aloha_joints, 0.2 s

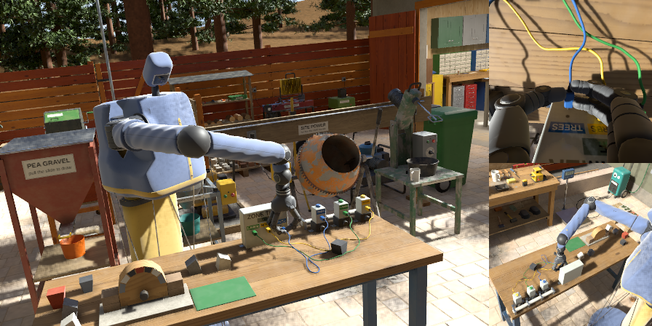R joints 93 11 -109 96 -69 5 -64, 697 103 69, -7 3 -100, -52 -86 0, 7, tips 0 -18 159, 15 8 160, -15 14 160. Torso joints 801. Base. Camera 1749 -1281 852, -65 72 -25, 75 65 -9
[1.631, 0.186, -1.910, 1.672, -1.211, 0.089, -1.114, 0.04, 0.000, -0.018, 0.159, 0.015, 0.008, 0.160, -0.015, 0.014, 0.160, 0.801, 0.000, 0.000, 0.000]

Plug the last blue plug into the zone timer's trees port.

[1.630, 0.181, -1.907, 1.683, -1.213, 0.084, -1.099, 0.00, 0.000, 0.003, 0.145, 0.015, -0.008, 0.150, -0.015, -0.004, 0.151, 0.801, 0.000, 0.000, 0.000]
